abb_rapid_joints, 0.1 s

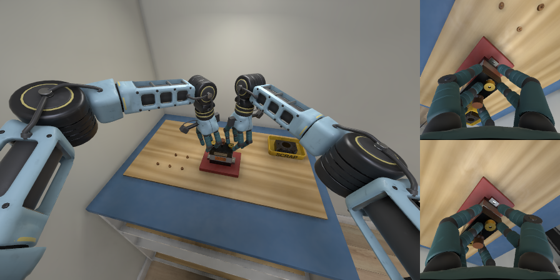R joints 89 2 -78 44 -93 97 6, 578 -19 983, -7 8 -99, -80 -60 1, 25, tips 19 -20 131, 19 20 131, -19 21 131, -19 -21 131. L joints 107 21 -110 75 -71 76 86, 561 79 982, 6 -9 -99, 80 60 0, 24, tips 19 20 131, 19 -20 131, -19 -21 131, -19 21 131. Torso joints 679. Base. Camera 138 13 1386, 74 11 -67, 15 -99 0
T_ROB_R: MoveAbsJ [89.1,1.8,-78.2,44.0,-93.0,97.1,5.7], vmax, fine, tool0;
T_ROB_R: g_MoveTo 24.7;
T_ROB_R: Set_thumb [18.6,-20.4,130.8];
T_ROB_R: Set_index [18.6,20.5,130.9];
T_ROB_R: Set_middle [-18.6,20.5,130.7];
T_ROB_R: Set_ring [-18.6,-20.8,130.9];
T_ROB_L: MoveAbsJ [107.2,21.1,-109.5,74.8,-70.8,75.8,86.2], vmax, fine, tool0;
T_ROB_L: g_MoveTo 24.1;
T_ROB_L: Set_thumb [18.6,20.1,131.1];
T_ROB_L: Set_index [18.6,-20.2,131.0];
T_ROB_L: Set_middle [-18.6,-20.5,131.0];
T_ROB_L: Set_ring [-18.6,21.0,130.7];
Set_torso [679.1];
Set_base [0.0,0.0,0.0];

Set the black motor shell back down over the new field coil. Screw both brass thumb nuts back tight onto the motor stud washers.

T_ROB_R: MoveAbsJ [90.3,-2.8,-79.1,36.0,-93.1,97.9,-14.0], vmax, fine, tool0;
T_ROB_R: g_MoveTo 24.4;
T_ROB_R: Set_thumb [18.6,-20.6,130.4];
T_ROB_R: Set_index [18.6,20.1,130.9];
T_ROB_R: Set_middle [-18.6,20.6,130.6];
T_ROB_R: Set_ring [-18.6,-20.5,130.8];
T_ROB_L: MoveAbsJ [108.8,20.6,-111.2,76.9,-71.1,74.7,104.9], vmax, fine, tool0;
T_ROB_L: Set_thumb [18.6,20.2,130.6];
T_ROB_L: Set_index [18.6,-19.8,130.7];
T_ROB_L: Set_middle [-18.6,-20.2,131.0];
T_ROB_L: Set_ring [-18.6,21.1,130.6];
